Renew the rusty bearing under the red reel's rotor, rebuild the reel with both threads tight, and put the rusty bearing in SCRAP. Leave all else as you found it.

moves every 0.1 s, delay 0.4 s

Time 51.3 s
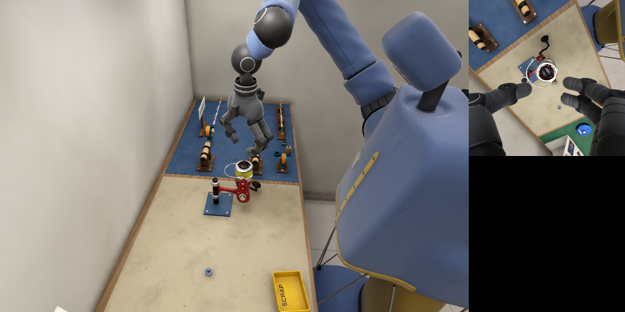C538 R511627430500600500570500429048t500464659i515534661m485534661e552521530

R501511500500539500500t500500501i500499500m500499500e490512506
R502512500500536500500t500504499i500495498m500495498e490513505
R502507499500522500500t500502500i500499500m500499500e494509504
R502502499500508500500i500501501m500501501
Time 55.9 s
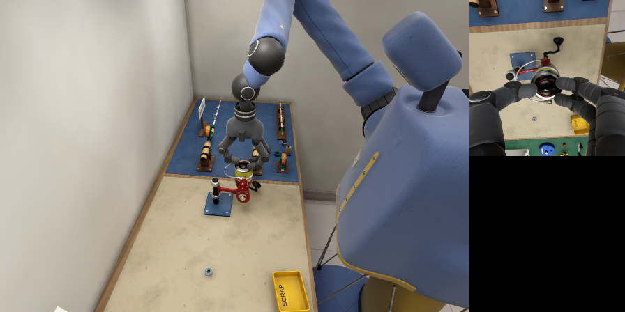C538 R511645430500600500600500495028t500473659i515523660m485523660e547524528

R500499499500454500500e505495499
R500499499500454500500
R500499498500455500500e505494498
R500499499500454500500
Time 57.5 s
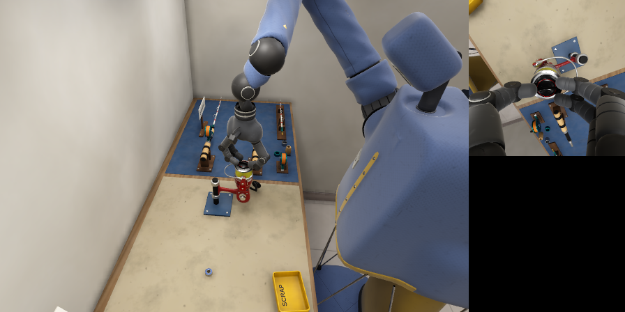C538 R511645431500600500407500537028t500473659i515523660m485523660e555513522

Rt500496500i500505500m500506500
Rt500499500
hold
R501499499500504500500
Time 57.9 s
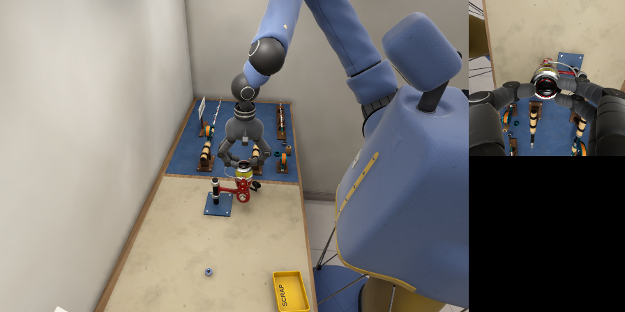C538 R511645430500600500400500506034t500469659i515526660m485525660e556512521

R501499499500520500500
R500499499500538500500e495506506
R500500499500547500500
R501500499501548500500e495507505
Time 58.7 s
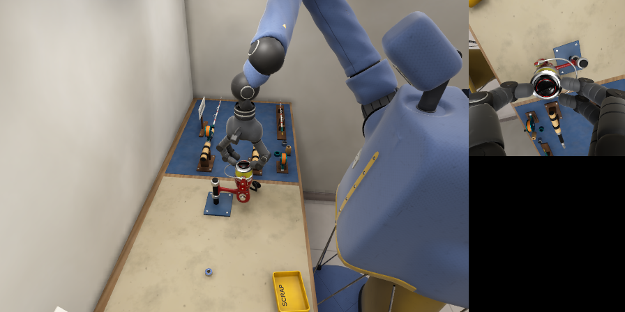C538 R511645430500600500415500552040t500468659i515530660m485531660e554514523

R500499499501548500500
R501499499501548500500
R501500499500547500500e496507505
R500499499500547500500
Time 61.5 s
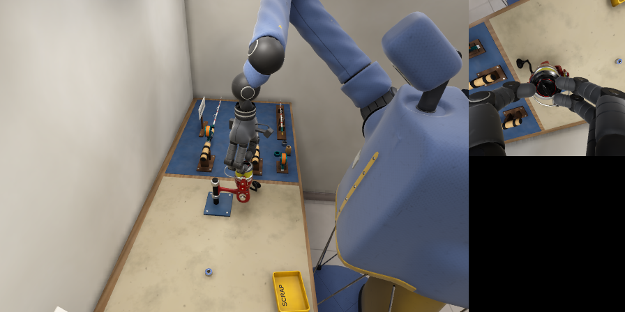C538 R511645430500600500452500412029t500471659i515522661m485522660e542531531

R500500499500469500500
R500500499500456500500t500519490i500483492m500484492e503496499
R500500499500453500500
R500500499500452500500
R500500500500452500500e505495500
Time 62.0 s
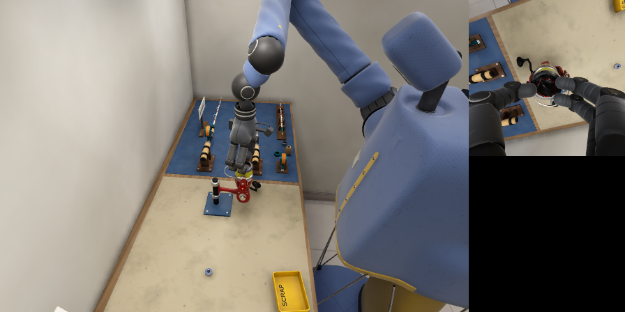C538 R511645430500600500464500407028t500472659i515523661m485522660e542531532

R500500500500452501500
R500500499500452501500e505495500
R500500499500452500500
R500500499500452500500e504495499
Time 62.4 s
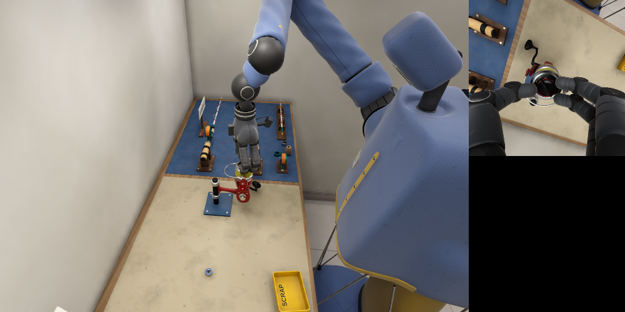C538 R511645430500600500543500410028t500473659i515523661m485523661e544528530

R500500499500452500500
R500500499500452500500e504496499
R499500499500452500500
R499500499500452500500e504495499
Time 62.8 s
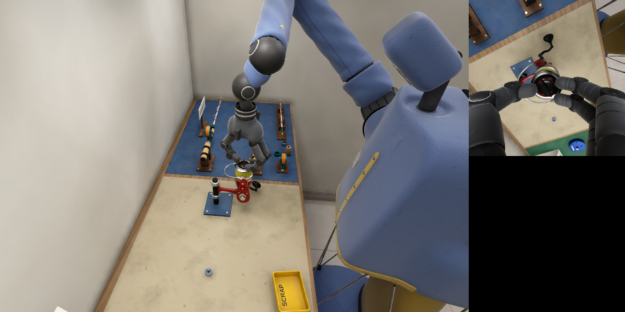C538 R511645430500600500592500462028t500473659i515523661m485523661e546525529

R499500499500452500500
R500500499500452500500e505495499
R499500499500452500500
R499500499500452500500e504495499
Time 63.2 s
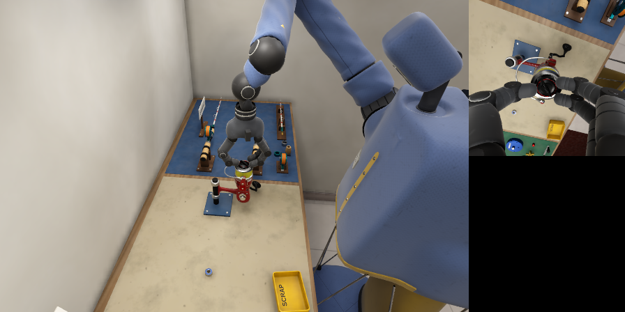C538 R511645430500600500594500534028t500473659i515523661m485523661e548522528

R499500499499452500500
R500500499500452500500e505494498
R500500498500452501500
R500500498500452500500e504495498
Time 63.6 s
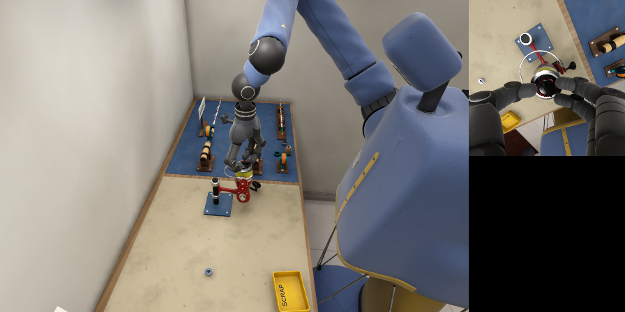C538 R511645430500600500547499588028t500473659i515523661m485523661e550520526

R500500498500451500500
R500500498500451500500e504494497
R500500498500452500500
R500500498500452500500e504495497
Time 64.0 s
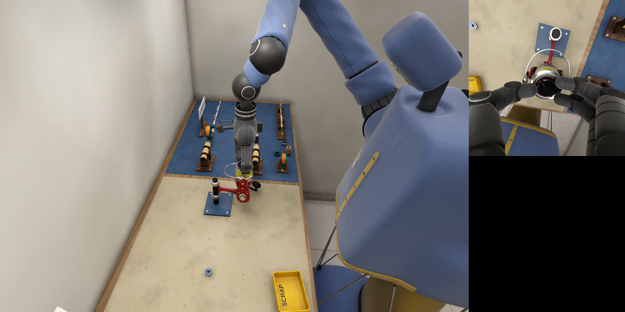C538 R511645431500600500476500597028t500473659i515523661m485523661e552517524

R500500498500452500500t500510495i500491496m500491496
R500500498500452500500t500501500i500499500m500500501e505494497
Rt500498500i500502500m500502500
R501500498500513500500t500497500i500503500m500503500
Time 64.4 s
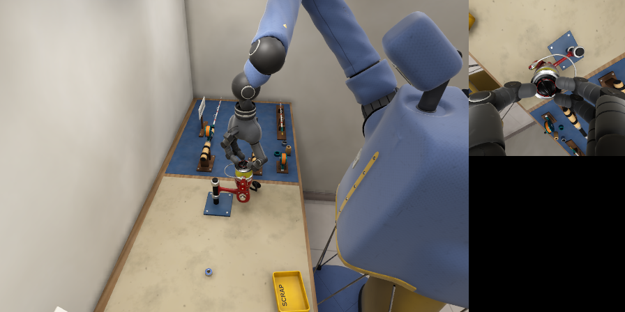C538 R511645431500600500417500555028t500472659i515523661m485523661e554514523

R501500499500540500500t500496500i500505500m500505500e495507506
R501499500500547500500t500496500i500507500m500507500
R501498499501548500500i500505499m500506499
R501499498501548500500t500499499m500503499e495507504
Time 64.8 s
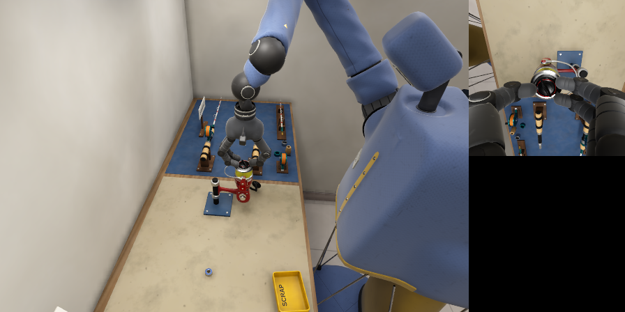C538 R511645430500600500404500528030t500471659i515524661m485524661e555513522

R501500498500548500500
R501499498500548500500e496507506
R500499499500548500500
R500499499501548500500e495506504
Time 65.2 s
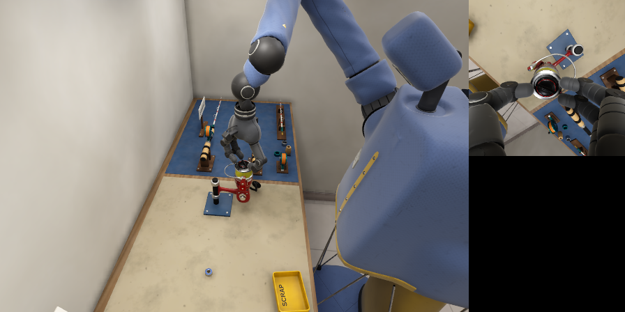C538 R511645430500600500447500585040t500467659i515530660m485530660e553516524

R501499499501548500500
R501499498501547500500e495507505
R501499499500547500500
R500499499500548500500e496507505
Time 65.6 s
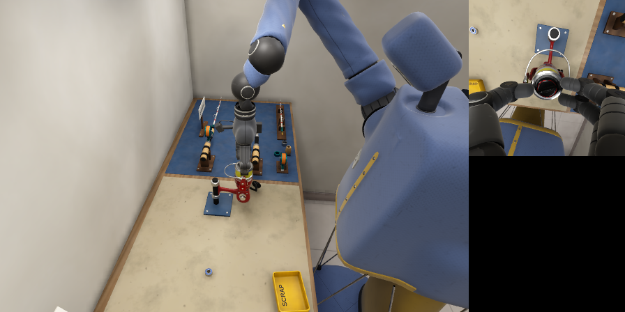C538 R511645430500600500509500600040t500468658i515530660m485530660e551518525

R500499499501548500500
R501499498501547500500
R501499498500547500500e496507505
R501499499500548500500
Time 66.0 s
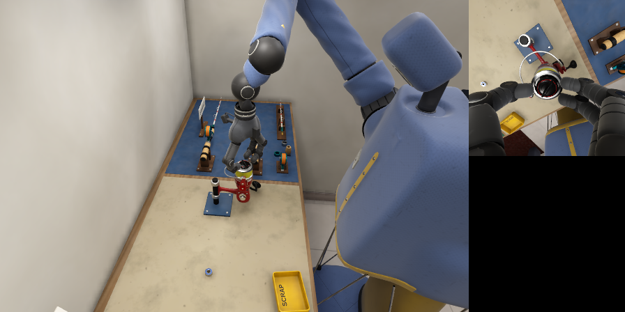C538 R511645431500600500573500568040t500468658i515530660m485530660e549521527

R501499499501548500500
R501500499501548500500e496507503
R501500498500548500500
R501499498500548500500e496506504
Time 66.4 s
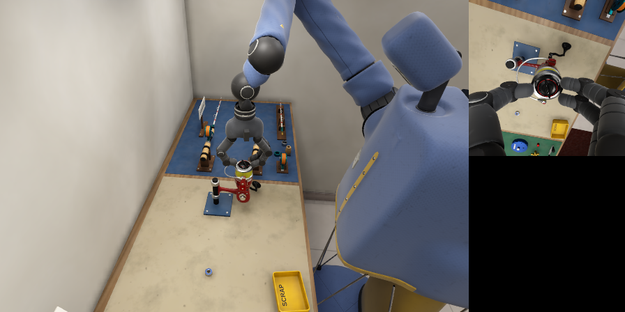C538 R511645430500600500600500501040t500468658i515530660m485530660e548523528

R500499499501548500500
R501499499501548500500
R501499498500547500500e497508505
R501499499500547500500
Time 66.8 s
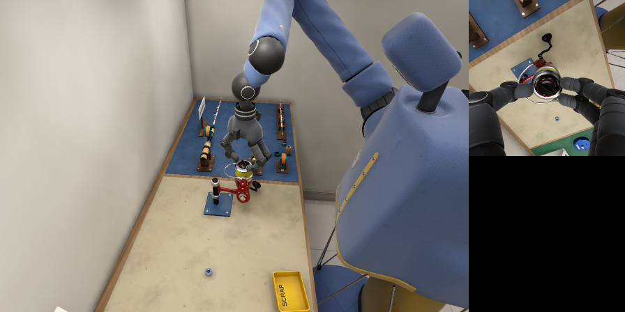C538 R511645430500600500575500434040t500468658i515530660m485530660e546526530

R501499499500548500500e497506504
R500499499500548500500
R500499498500548500500e497507504
R501499498500547500500
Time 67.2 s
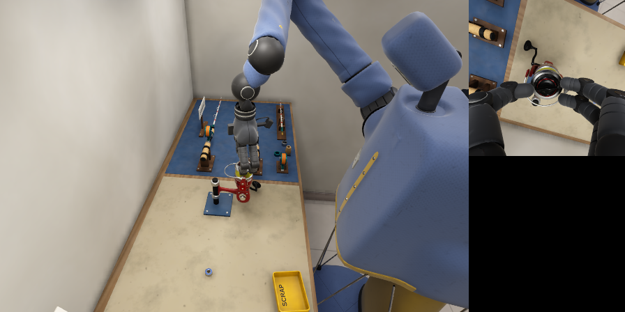C538 R511645430500600500511500401040t500468658i515530660m485530660e544529531

R501499499501547500500t500507500i500495500m500495500
R501499499501548500500e496506503
R501499498500537500500i500495500m500495500
R501499499500518500500t500498500i500495500m500495500
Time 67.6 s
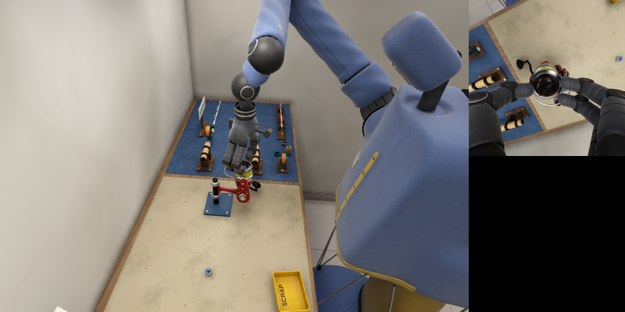C538 R511645430500600500442500419040t500468658i515530660m485530660e542531532

R500499499i500495500m500495500
Ri500495500m500495500
Rt500501500i500499500m500499500
Rt500506498i500497498m500497498
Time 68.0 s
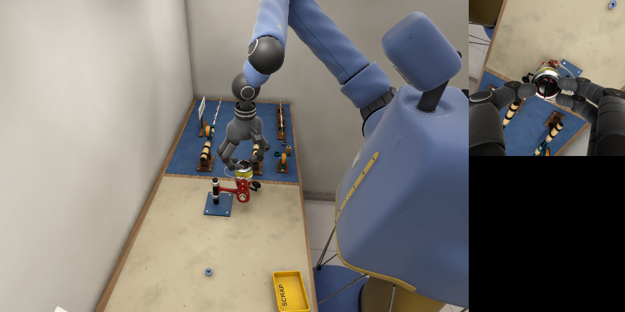C538 R511645430500600500405500467029t500472659i515525660m485524660e540534532

Rt500512495i500492496m500492496
Rt500516492i500487493m500487493
R501499499500489500500t500517492i500486493m500486493
R501499499500469500500t500519491i500484492m500484492e503497501
R501499499500456500500
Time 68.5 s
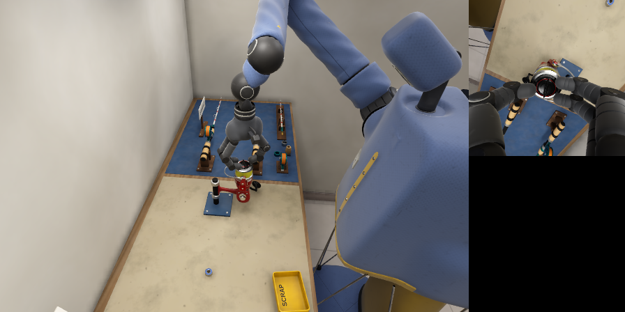C538 R511645430500600500405500467028t500472659i515523660m485522660e540534532

R501499499500452501500e505495500
R501500499499452501500
R501500499500452500500e504496500
R501500499500453500500
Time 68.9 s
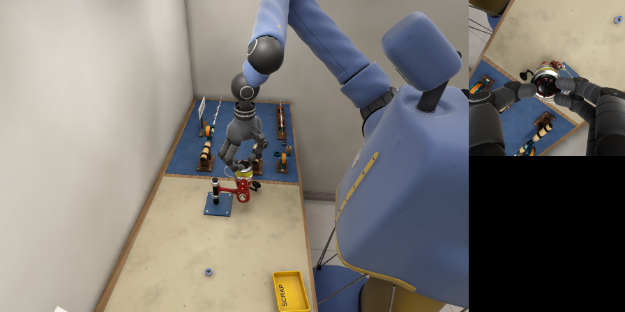C538 R511645430501600500426501433028t500473659i515523661m485523661e541532532

R500500499500453500500e504495500
R500500499500453500500
R500500499500453500500e504496500
R500500499499453500500
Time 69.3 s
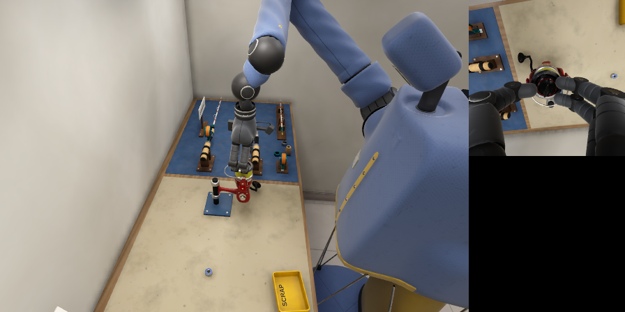C538 R511645430500600500489500401028t500473659i515523661m485523661e543530531

R500500499499453500500e505496501
R500500499500452500500
R500500499500452500500
R500500499500452500500e504496500
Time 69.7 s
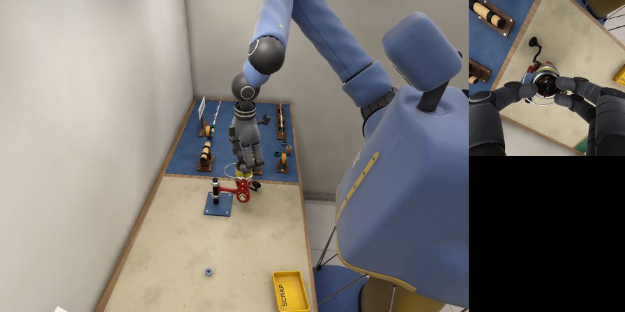C538 R511645430500600500558500418028t500473659i515523661m485523661e545527530

R500500499500452500500
R500500499500452500500e504495499
R500500499499452500500
R500500499500453500500e505495499
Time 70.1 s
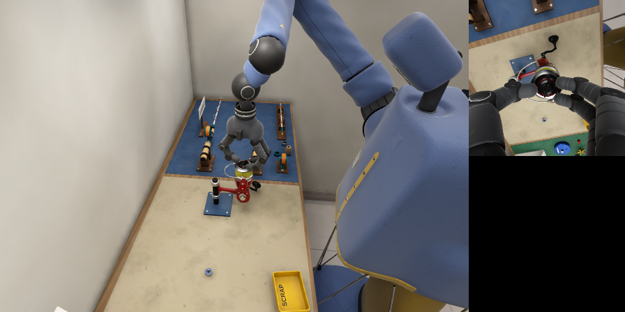C538 R511645430500600500598500478028t500473659i515523661m485523661e547525529

R500500499500453500500
R500500499500453500500e504495498
R500500499500453500500
R500500499500453500500e504495498
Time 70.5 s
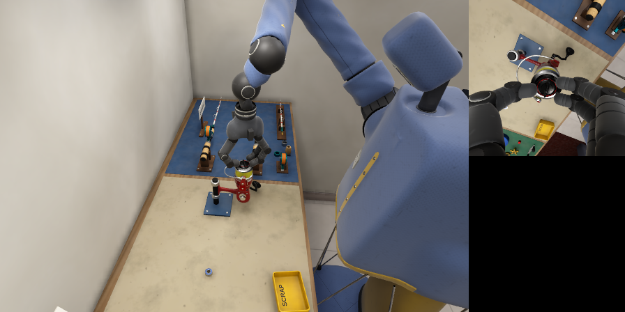C538 R511645430500600500591500541028t500473659i515523661m485523661e548523528

R499500499500453500500
R499500499500452500500e504495497
R500500499500452500500
R500500499500452500500e504494497
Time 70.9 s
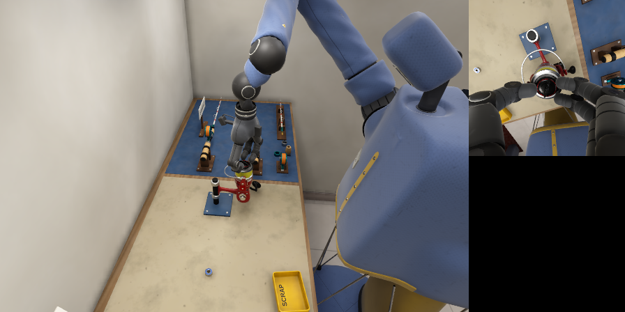C538 R511644430500600500533500595028t500473659i515523661m485523661e551519526

R500500498500452500500
R500500498500452500500e504495496
R500500498500452500500
R500500498500452500500t500511494i500490495m500490495e505494496
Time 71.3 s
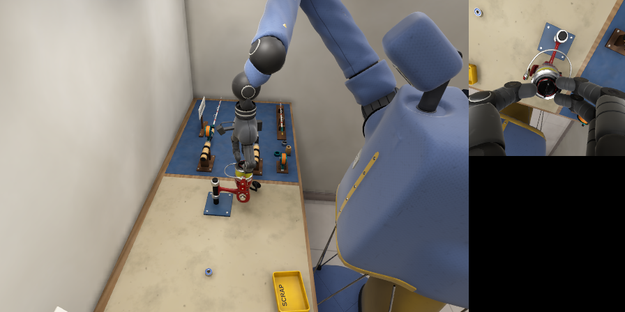C538 R511644430500600500469500595028t500473659i515523661m485523661e552517525

R500500498500452500500t500502499i500498499m500498499
R500500498500467501500t500499500i500501500m500501500
R501500498500504500500t500497500i500503500m500503500
R501500499501534500500t500496500i500505500m500505500e496505503
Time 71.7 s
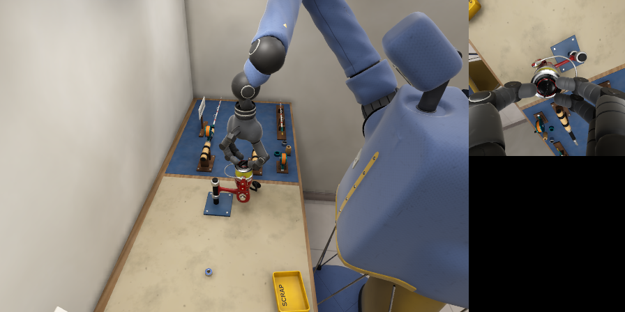C538 R511644431500600500413500550028t500473659i515523661m485523661e554515523

R500499499501545500500t500495500i500508500m500508500
R501498498500546500500t500497500i500506500m500506500e496506505
R501499498500546500500t500499500
R501499499501546500500i500501499m500501499
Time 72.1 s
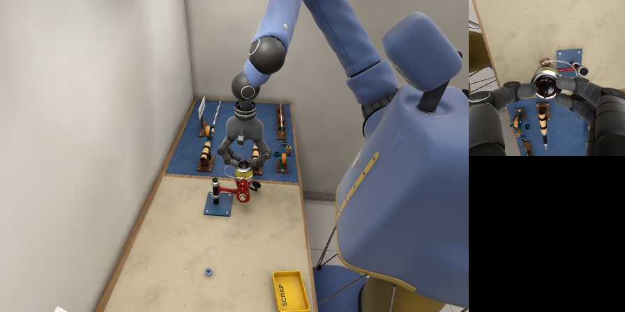C538 R511645430500600500405500531031t500471659i515525661m485524661e555513522

R501500499501546500500e495507505
R501499498500546500500
R501499499500546501500e496506506
R501499499501546500500t500501500
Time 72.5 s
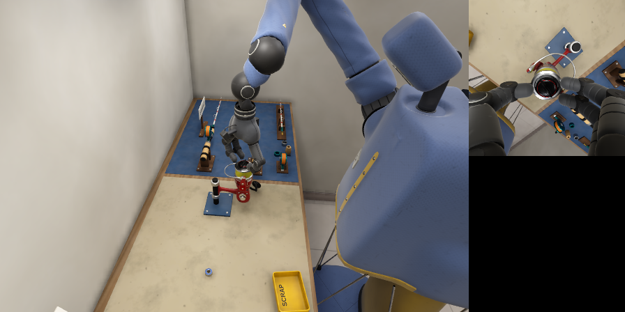C538 R511645430500600500456500590041t500467659i515531661m485531661e552517524

R501499498500546500500e495507504
R500499498500546500500
R500499499500546500500e496507505
R501499499501546500500
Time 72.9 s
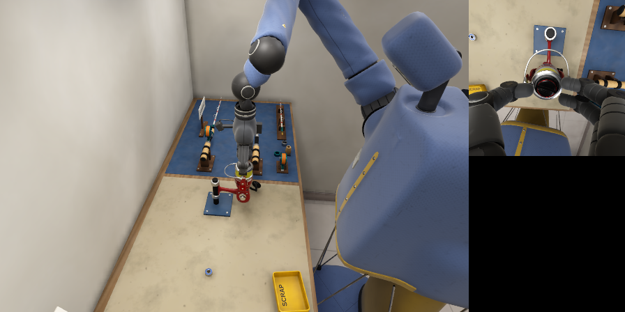C538 R511645430500600500525500597041t500468659i515531660m485531660e551519526

R501499499501546500500
R501499499500546500500e496508505
R500500499500546500500
R501499498501546500500e496506503
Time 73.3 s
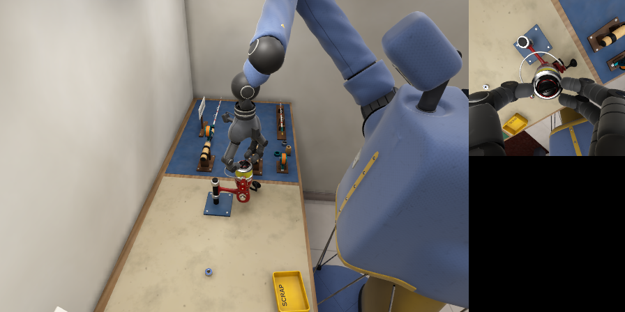C538 R511645430500600500576500564040t500468659i515531660m485531660e549521527

R501499498501545500500
R501499498500546500500t500505500i500495500m500495500e497506504
R501499499500546500500
R501499499500538500500i500495500m500495500
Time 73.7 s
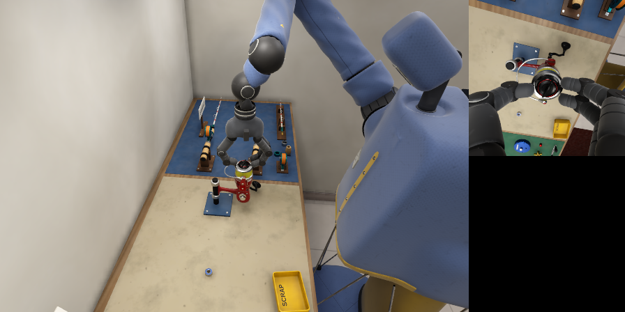C538 R511645430500600500600500490040t500468659i515531660m485531660e547524529

R500500499500521500500t500503500i500495500m500495500
Rt500498499i500495500m500495500
Ri500499500m500495500
Rt500501499i500498499m500499499
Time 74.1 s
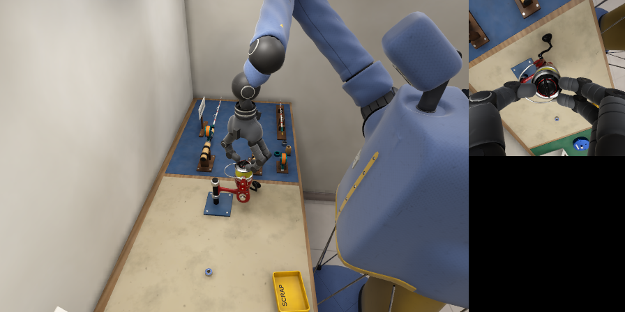C538 R511645430500600500577500436032t500472659i515527660m485527660e546526530

Rt500509497i500494497m500494497
Rt500515494i500489495m500489495
R501499499t500517492i500486493m500486493
R501499499500497500500t500515492m500487493
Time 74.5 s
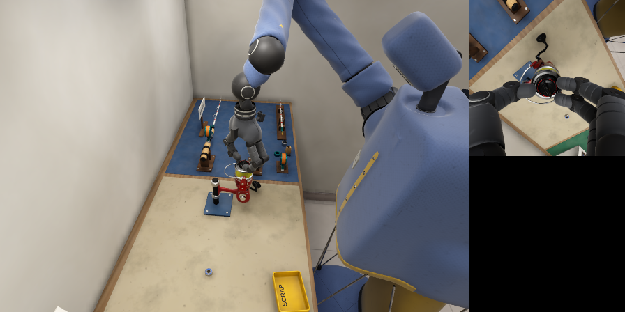C538 R511645430500600500569500427030t500471658i515524660m485523660e545527530

R501499499500480500500t500516492m500486493e503497499
R501499499500463500500
R501499499500455500500
R501499499500454500500e505495499
R501499499500454500500
R501499499500454500500e504495499
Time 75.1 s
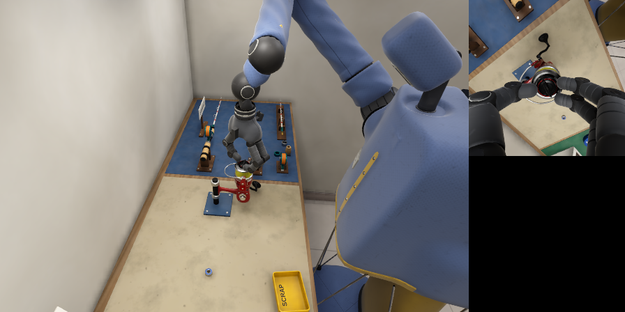C538 R511645430500600500578500437028t500473658i515525660m485524660e546526530

R500499500500454500500
R500499500500454500500e505495499
R500499500500454500500
R500499500500454500500
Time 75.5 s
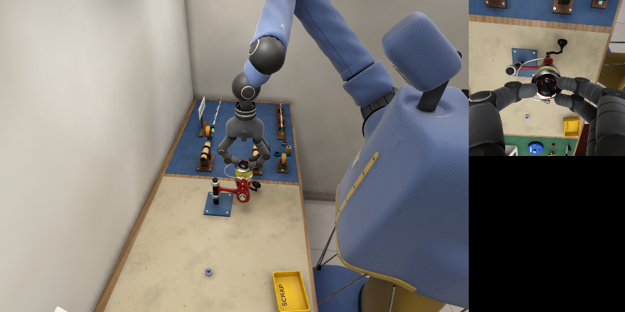C538 R511645430500600500600500501028t500473658i515525660m485524660e547524528

R500499500500454500500e504495498
R500499500500454500500
R499499500500455500500e505494496
R499499500500455500500
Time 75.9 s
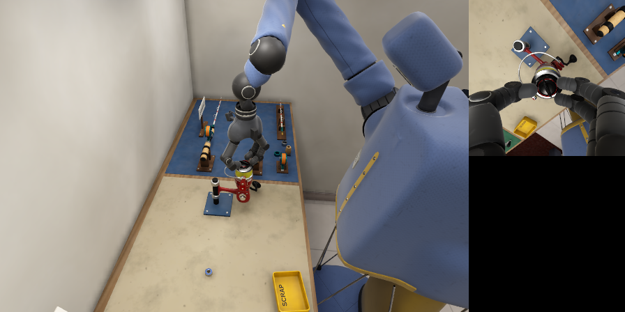C538 R511645430500600500575500566028t500473658i515525660m485524660e549521527

R499499499500454500500
R499499499501454500500e504494496
R499499499501454501500
R499499499500454501500e505494497
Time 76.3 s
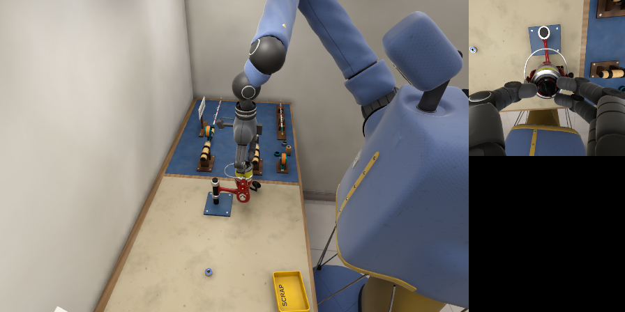C538 R512645430500600500515500599028t500473659i515525660m485523660e551518526

R499499499500454500500
R499499499500454500500e505494495
R499499498500455500500
R500499498500458501500
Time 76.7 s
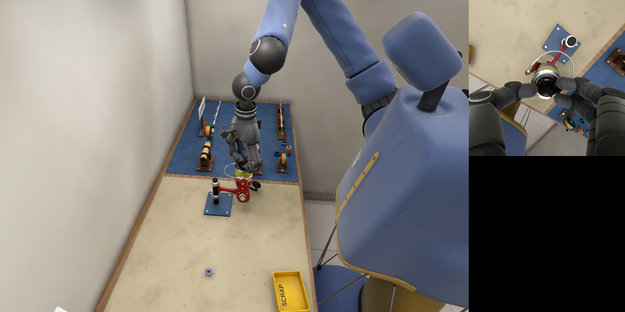C538 R512645430500600500440500580028t500473659i515525660m485523660e554515524

R500499499500473501500
hold
R500500498
hold
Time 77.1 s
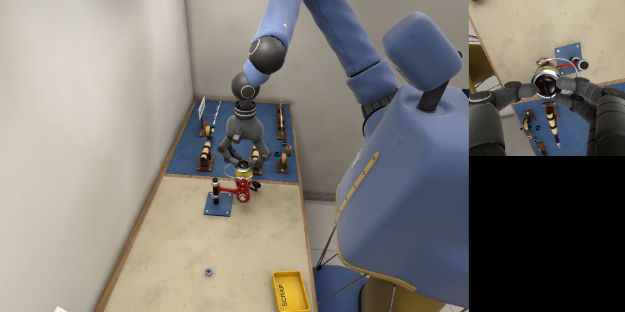C538 R511644430500600500405501531028t500473659i515524660m485523660e555513522

R500499498i500487494m500488494
R500496498t500515492i500488495m500489495
R500492498t500514492i500489495e506496499
R500485498m500490495
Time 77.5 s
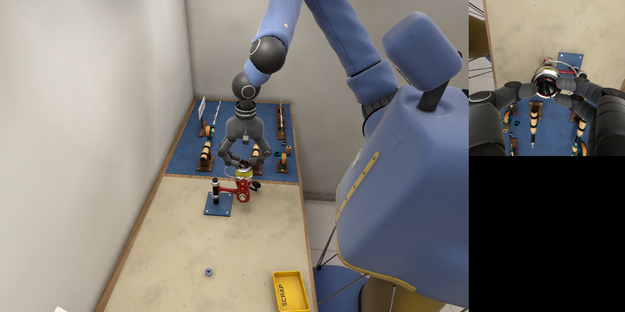C538 R511644431500600500400500507028t500473659i515524660m485523660e556513522

R501481498t500513492i500490495
R501487499m500491496
R500495499t500512493i500490496
hold
